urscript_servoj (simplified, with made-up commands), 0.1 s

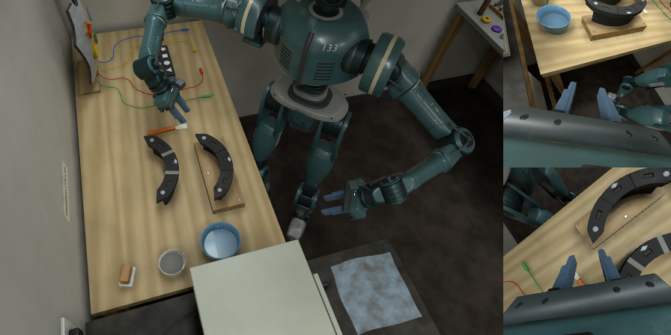R joints 53 81 -59 110 -68 82 -84, 349 -314 158, -15 46 -87, 94 33 1, 42. L joints 12 64 -19 111 -80 66 -56, 411 241 126, 18 -69 -70, -97 -24 -1, 40. Torso joints 476. Base. Camera 1061 258 1139, -53 -23 -82, -47 88 6
right: servoj([0.9188, 1.4182, -1.0270, 1.9276, -1.1858, 1.4342, -1.4733])
right: rq_move(158)
left: servoj([0.2128, 1.1165, -0.3239, 1.9383, -1.3912, 1.1446, -0.9756])
left: rq_move(161)
set_torso([0.476])
set_base([0.000, 0.000, 0.0000])

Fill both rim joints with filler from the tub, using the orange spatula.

right: servoj([0.9277, 1.4124, -1.0258, 1.8981, -1.2746, 1.5201, -1.6075])
